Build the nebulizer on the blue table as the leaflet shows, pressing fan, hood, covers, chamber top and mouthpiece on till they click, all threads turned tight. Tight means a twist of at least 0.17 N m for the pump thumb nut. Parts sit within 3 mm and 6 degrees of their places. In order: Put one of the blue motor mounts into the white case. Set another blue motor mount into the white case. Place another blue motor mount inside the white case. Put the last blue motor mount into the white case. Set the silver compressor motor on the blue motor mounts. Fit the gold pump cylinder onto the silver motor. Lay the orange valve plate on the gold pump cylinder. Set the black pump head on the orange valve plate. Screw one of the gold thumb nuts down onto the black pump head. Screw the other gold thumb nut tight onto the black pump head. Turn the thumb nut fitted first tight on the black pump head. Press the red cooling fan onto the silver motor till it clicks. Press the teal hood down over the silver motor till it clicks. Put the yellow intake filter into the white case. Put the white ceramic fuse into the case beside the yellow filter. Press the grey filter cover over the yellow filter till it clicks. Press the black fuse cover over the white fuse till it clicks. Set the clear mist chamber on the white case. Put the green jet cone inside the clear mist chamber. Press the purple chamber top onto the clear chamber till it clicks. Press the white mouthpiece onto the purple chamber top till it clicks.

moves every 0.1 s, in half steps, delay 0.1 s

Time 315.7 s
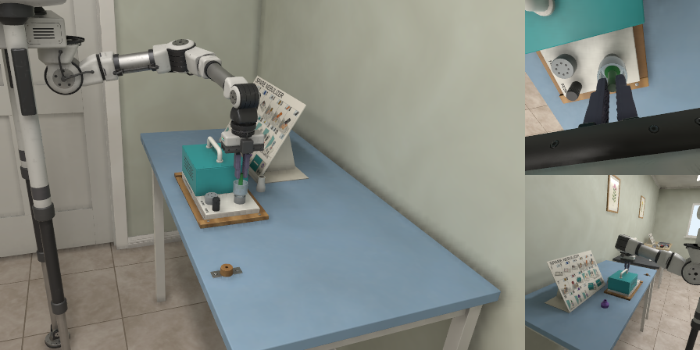C524 R495637547500600500593500536010e443567619

R500516500
hold
R500502500
hold
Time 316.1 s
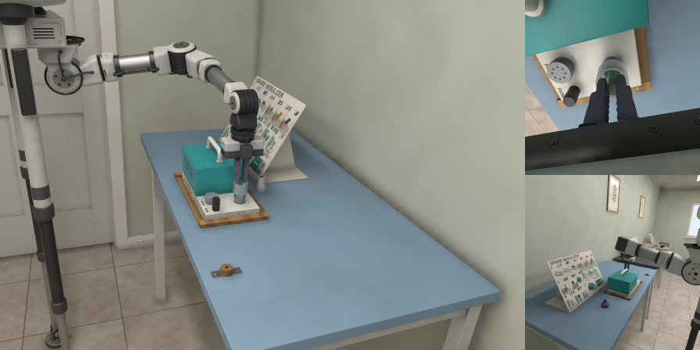C524 R495639547500600500593500536010e443568619

hold
R500500500500500500510
R500500500500500500509
hold
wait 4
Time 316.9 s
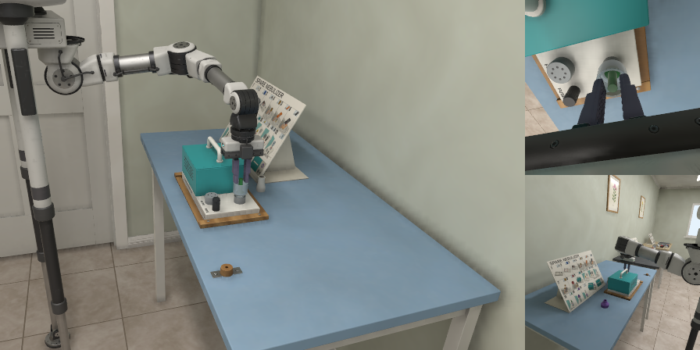C524 R495639547500600500593500536019e443568619

hold
R500486500
R500470504
R501450531
R502440561
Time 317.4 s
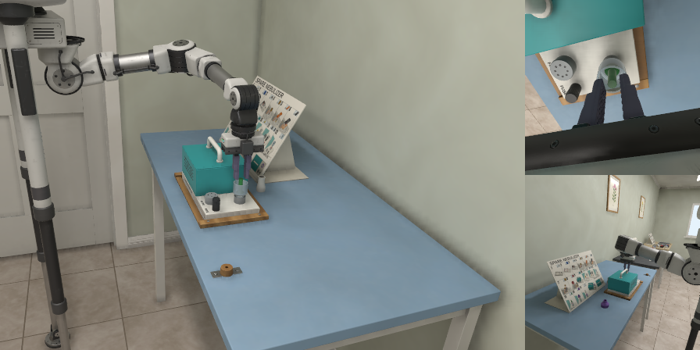C524 R495634549500600500593500536019e442565621

R501440589
R495448599
R486462606
R474474606501500502522
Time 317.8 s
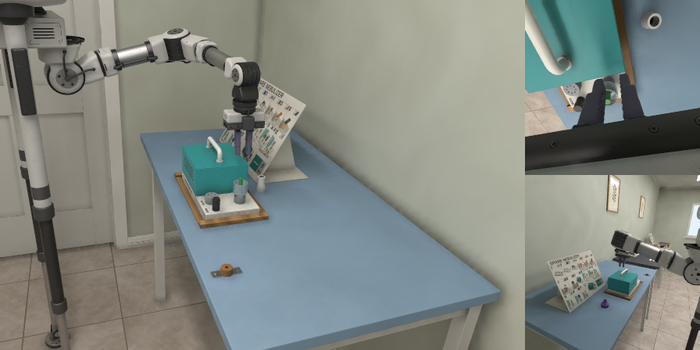C524 R494623569501600500593499536019e434559637

R464484607
R459492607
R454502606
R452510602
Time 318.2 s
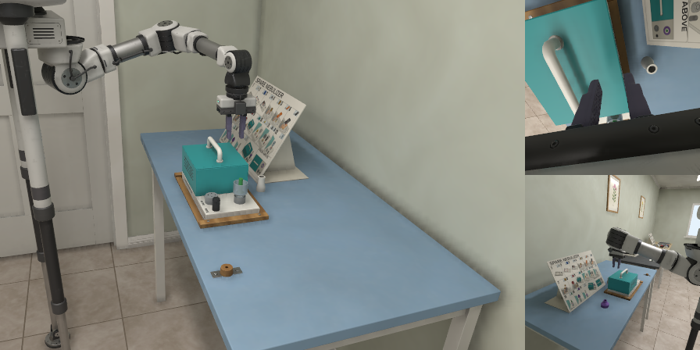C524 R485621592500600500593500536041e421556655

R448518600
R446528596
R443538591
R440546586
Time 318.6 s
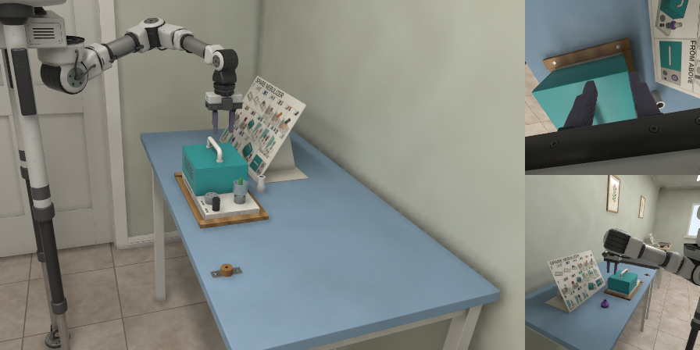C524 R474626612500600500593500536041e405558669

R438552582
R439558580500498500500
R440560577
R442558573
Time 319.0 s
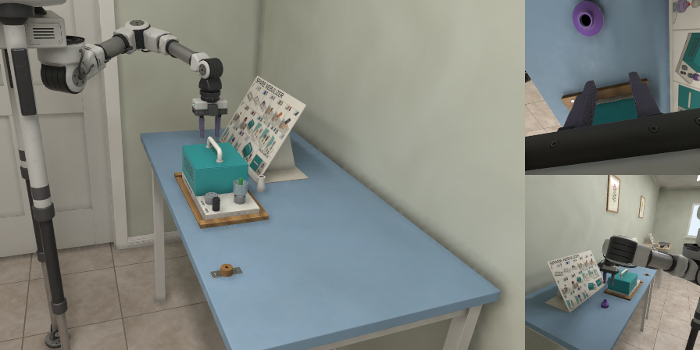C524 R461638628501600500593499537041e389562680

R451548564
R461538549
R478522526
R494506510501500502500
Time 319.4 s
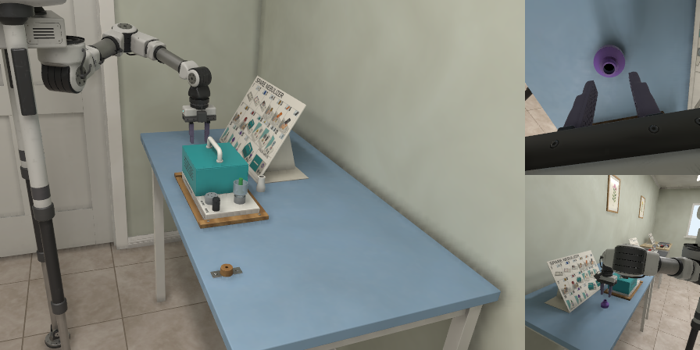C524 R453646639501600500593499537041e378566684

hold
R500500500
R498504501
R497520504
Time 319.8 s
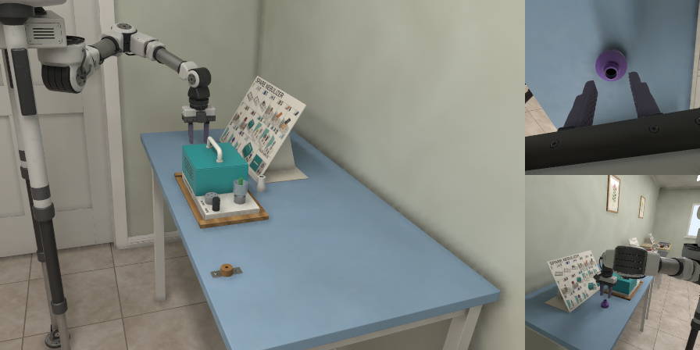C524 R452646639500600500593500537041e378566684

R497538504
R499542503
R500536500
R500520500
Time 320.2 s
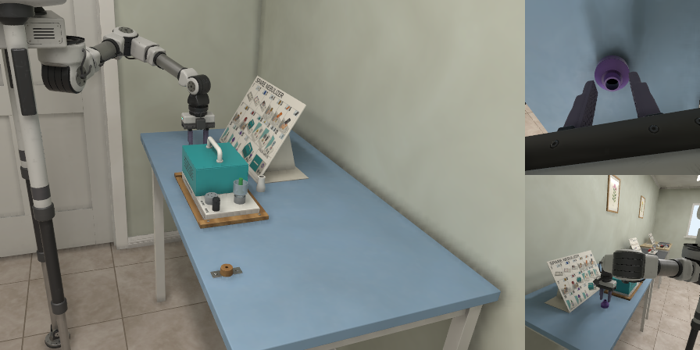C524 R452654639500600500593500537041e379570684

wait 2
R500498500500500500460
R500500500500500500460
R500500500500500500460
hold
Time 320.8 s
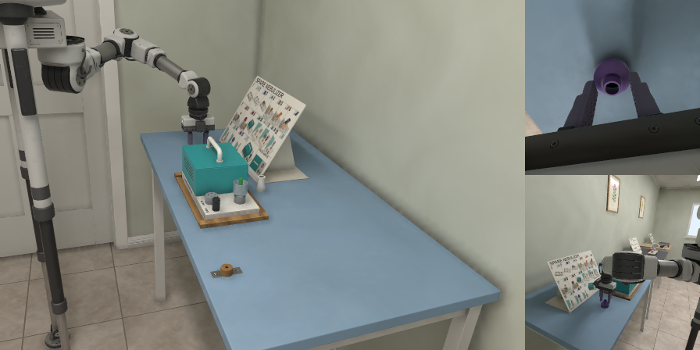C524 R452655639500600500593500537036e379570684

R500500500500500500464
hold
R500500500
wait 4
R500492500
R501480497
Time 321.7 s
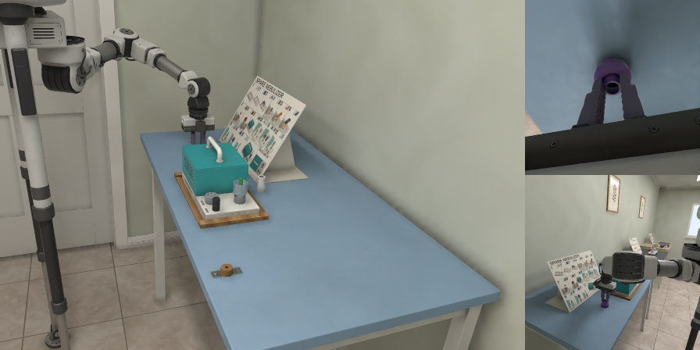C524 R452655639500600500593500537020e379570684

R508456482
R516434463
R524420448
R528416439
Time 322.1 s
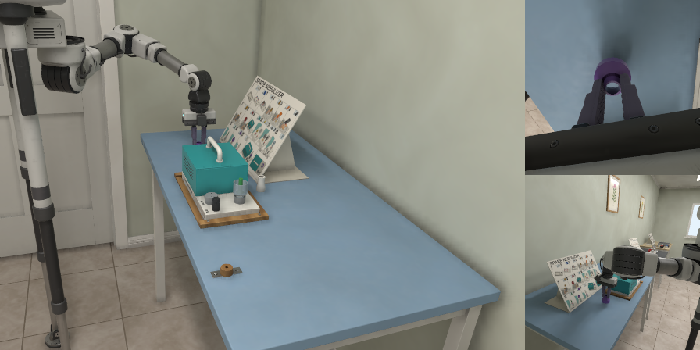C524 R454644634500600500593500537020e383563682

R530416435
R530418435
R529418433
R531418432
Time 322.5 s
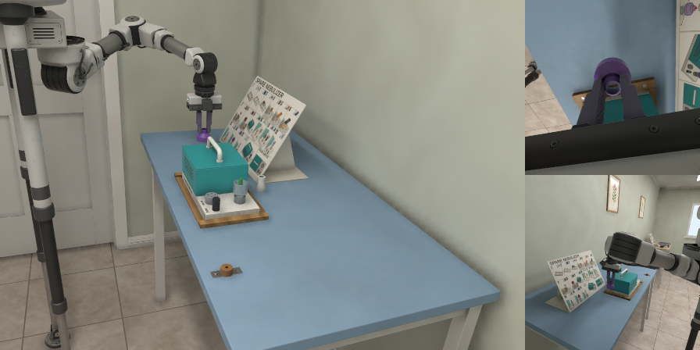C524 R461626621500600500593500537020e393555676

R532422430e556494469
R533426427e561504466
R536438421e563488453
R539448414
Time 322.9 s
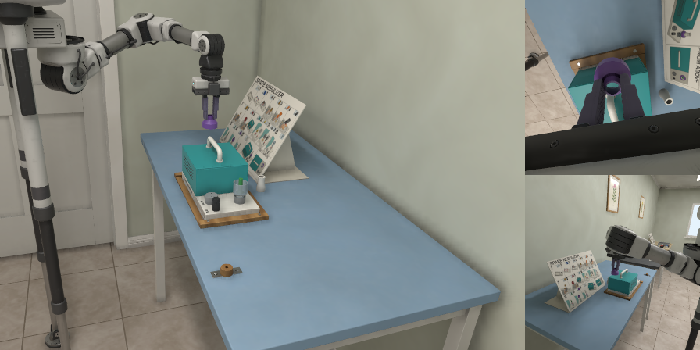C524 R468610606500600500593500537020e405552667

R542462408
R544476402
R546492401499500498500
R546502401
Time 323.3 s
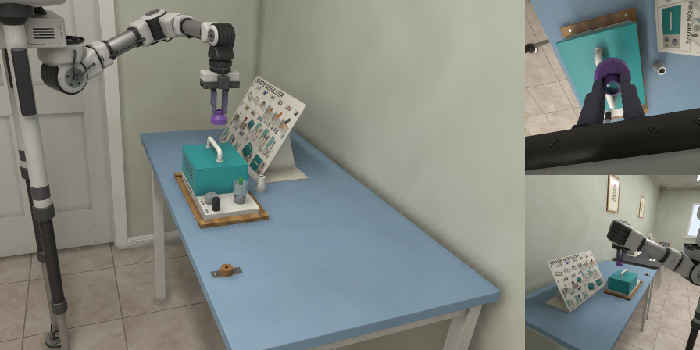C524 R477603587499600501593500537020e420549652

R544516402
R543528405
R542544410
R540556416
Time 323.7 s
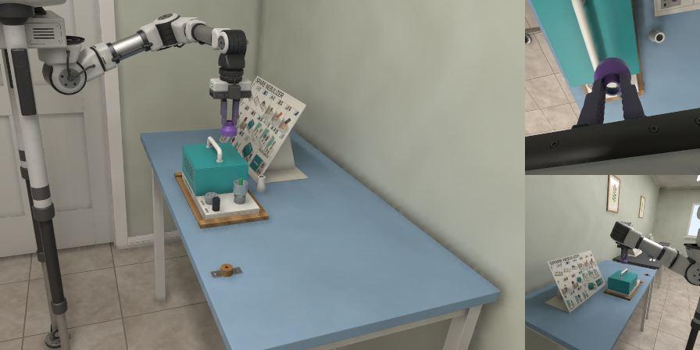C524 R486607566499600501593500537020e433552635

R536570425
R531576432
R525568447
R520552462
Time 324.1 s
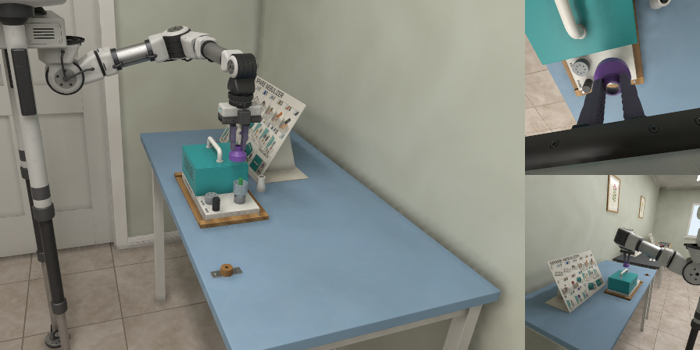C524 R493621551499600501593500537020e441560621

R512530480
hold
R500500500
hold
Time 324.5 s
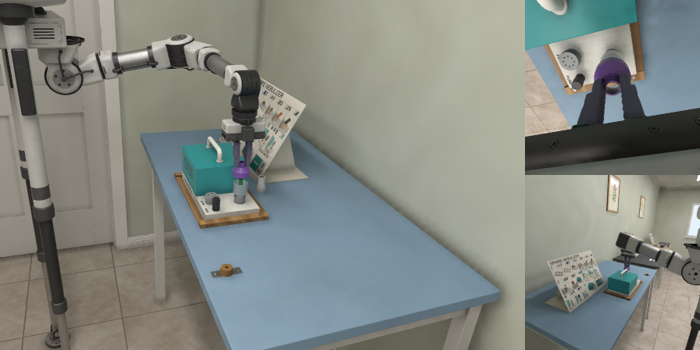C524 R495627547500600500593500537020e442563619

R500500500
R500504500
R500510500
R500522500
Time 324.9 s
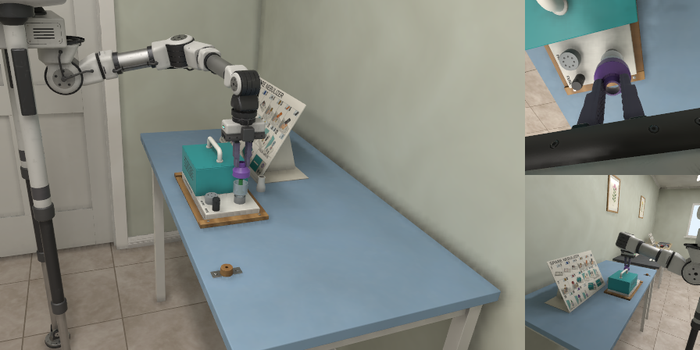C524 R495627547500600500593500537020e442563619

R500534500
R500534500
R500524500
R500510500
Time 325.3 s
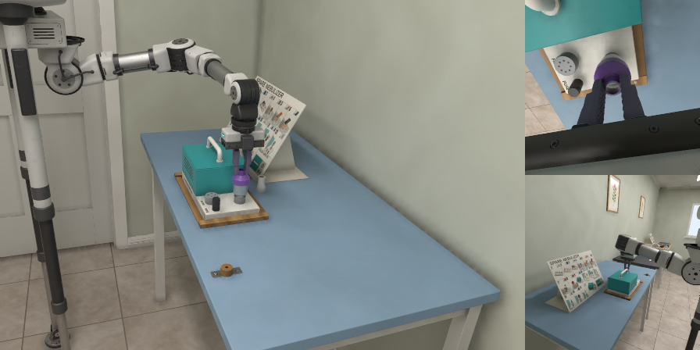C524 R495634547500600500593500537020e442566619

hold
hold
R500504500
R500508500
R500512500
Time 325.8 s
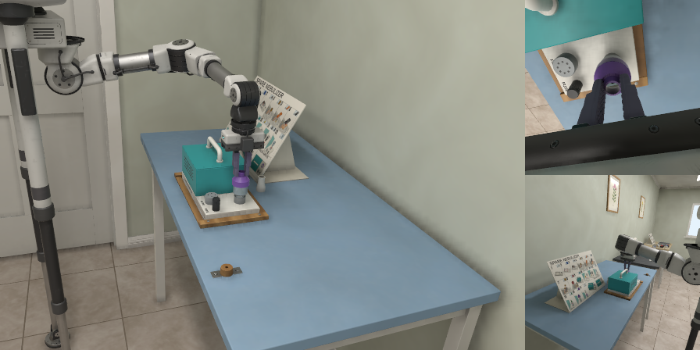C524 R495634547500600500593500537020e443566619

R500516500
R500520500
R500524500
hold
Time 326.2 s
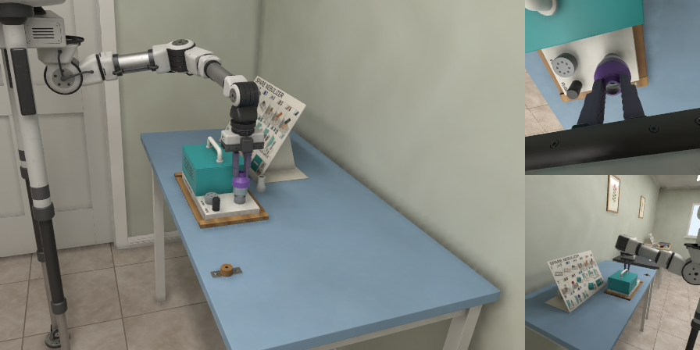C524 R495634547500600500593499537020e443567619

hold
R501506502
R500492500
R500490500
R500490500
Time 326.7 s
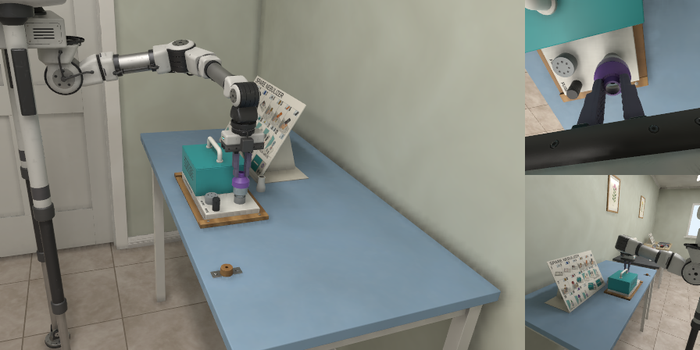C524 R495634547500600500593500537020e442566619

hold
hold
R500506500
R500510500
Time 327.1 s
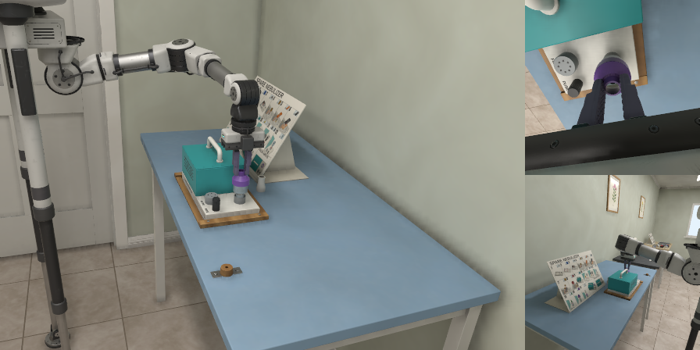C524 R495633547500600500593500537020e442566619

R500508500
hold
hold
R500502500500500500510
R500502500500500500508
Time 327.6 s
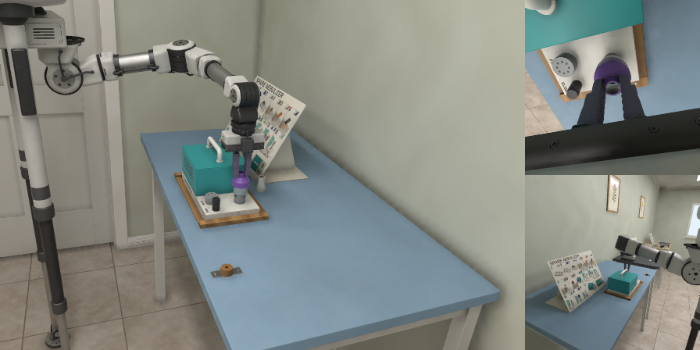C524 R495634547500600500593500537020e443566619

hold
hold
hold
hold
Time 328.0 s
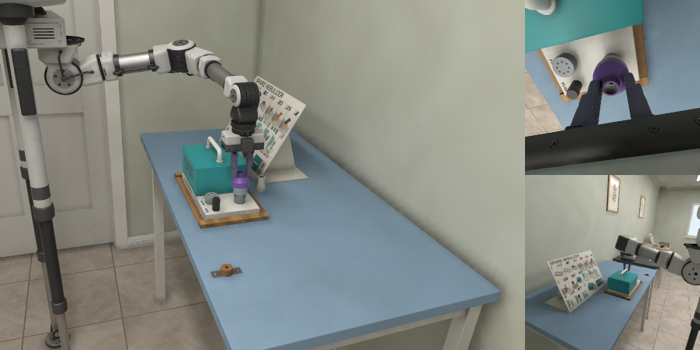C524 R495634547500600500593500537028e443566619

R500500500
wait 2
R500486500
R503472505
R516458532500504500500
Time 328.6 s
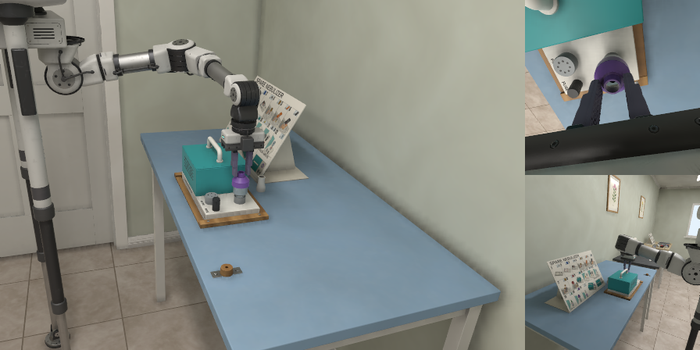C524 R495632547500600500593500537028e442565619

R529456564500506500500
R541466590500508500500
R544482599500510500521
R547500602500512500500
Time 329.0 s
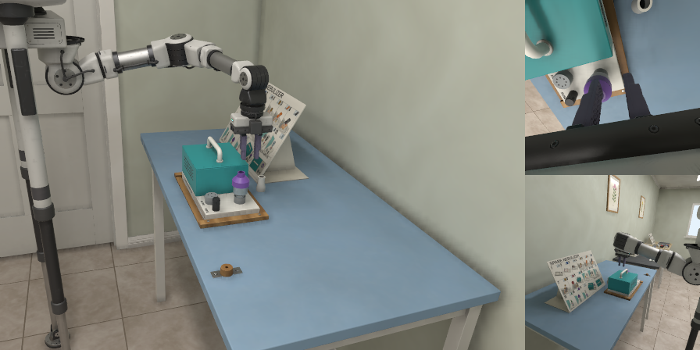C524 R503625564500600500595500531028e439563627

R545518597500512500500
R536554576500512500500
R524582551500510500500
R512586525500508500500
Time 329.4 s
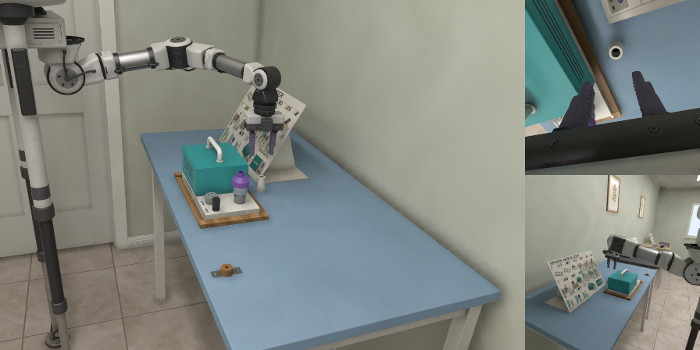C524 R510635580500600499597500523049e438569634

R506570510500506500500
R501540502
hold
hold
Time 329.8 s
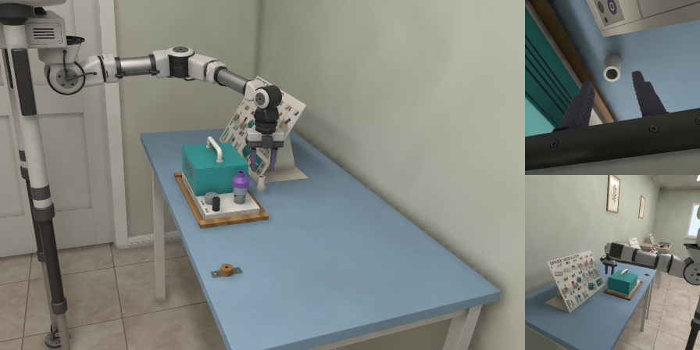C524 R511644581500600499598500521049e439574634

hold
R499522503502500499500
R499546503
R499564503
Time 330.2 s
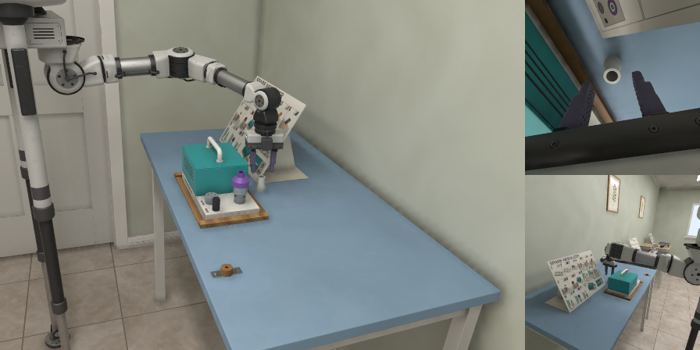C524 R511649582500600500598500521049e439576634

R500566500
R500556500
R500542500
R500522500
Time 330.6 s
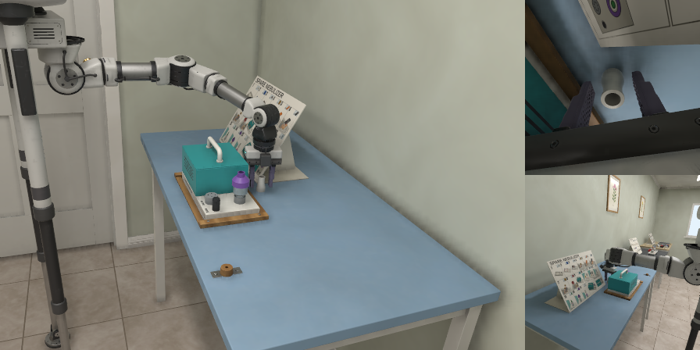C524 R511660582500600500598500521049e439582633

hold
R500500500
R500500500500500500460
R500500500500500500460
R500500500500500500460
hold
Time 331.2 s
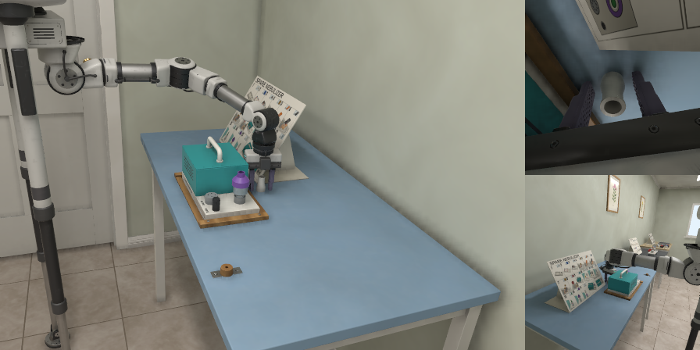C524 R511661582500600500598500521049e439583633

hold
R500500500500500500462
hold
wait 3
R500492500
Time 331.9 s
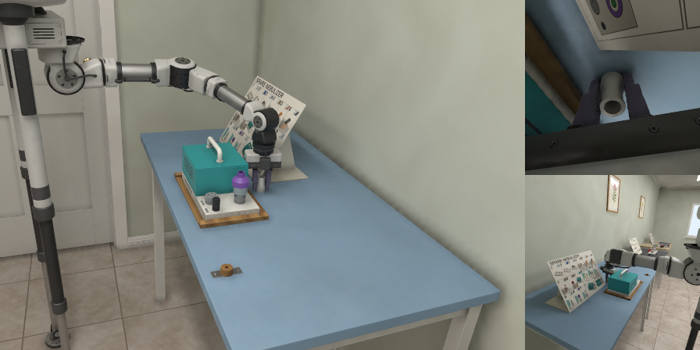C524 R511661582500600500598500521028e439583633

R500480500
R497452495500498500500
R494428490500496500500
R494410485500494500500
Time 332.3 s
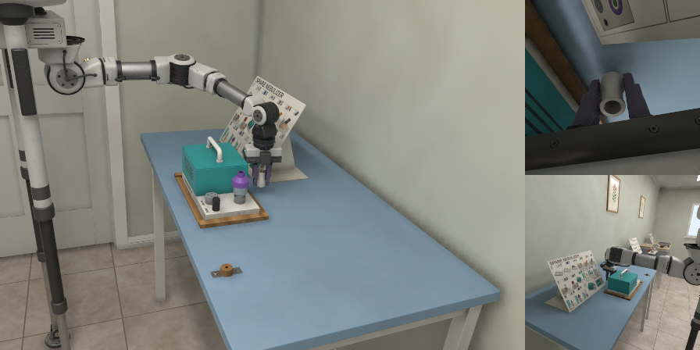C524 R510652581501600500598499522028e439578634

R492404482500492500500
R491402480498492501500
R488402475498492501500
R482410464501492502500
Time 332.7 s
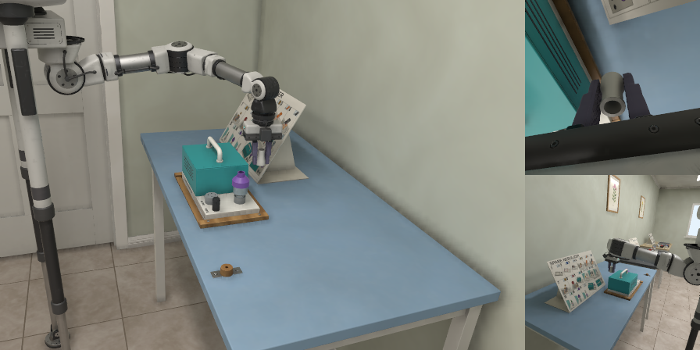C524 R508632576501600499596500528028e438567633

R476422449501494502500
R470456430500494500500
R463490417500492500500
R460518412500492500500
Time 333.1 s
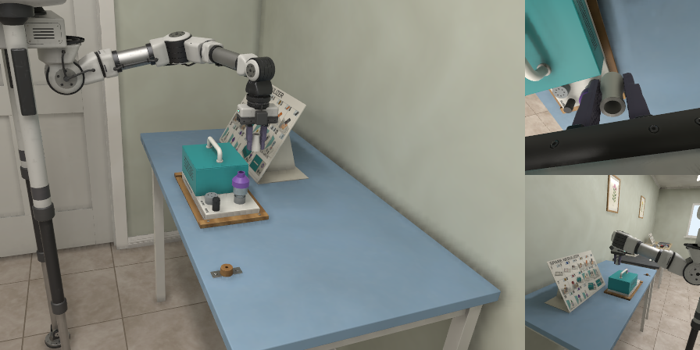C524 R502621563500600500595500533028e439561627

R462530416500492500500
R468532431
R479524450498496501500
R487514473
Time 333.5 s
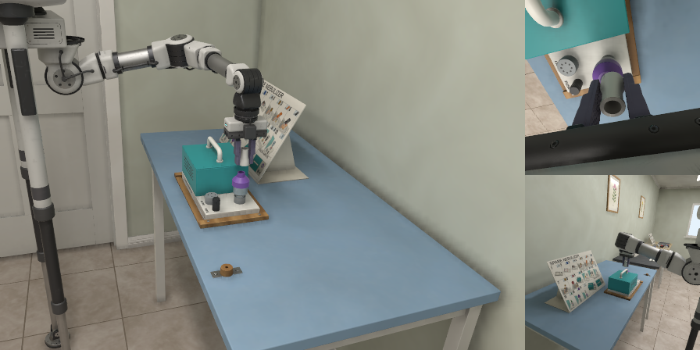C524 R496627548500600500593500537028e442563620

hold
hold
hold
R502504499
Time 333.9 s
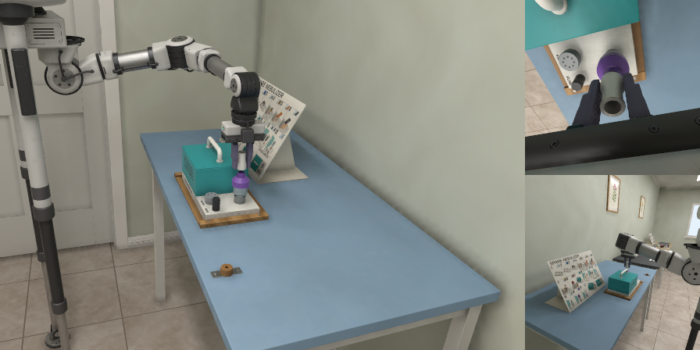C524 R495628547500600500593500537028e442564619

R502508499
R500512500
R500514500
R500516500
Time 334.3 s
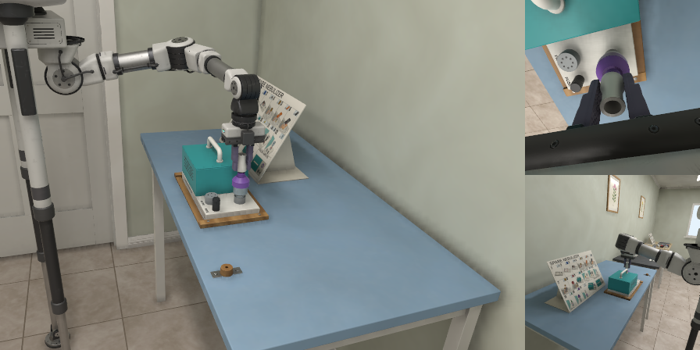C524 R495630547500600500593500537028e442565619

R500516500
R500510500
hold
hold
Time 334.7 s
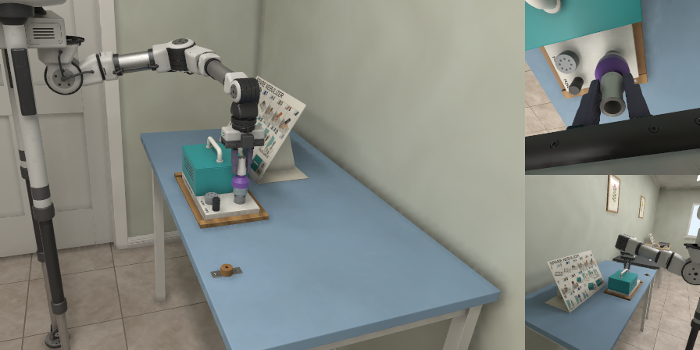C524 R495632547500600500593500537028e442566619

R500492500
R500482500
R500484500
hold
hold
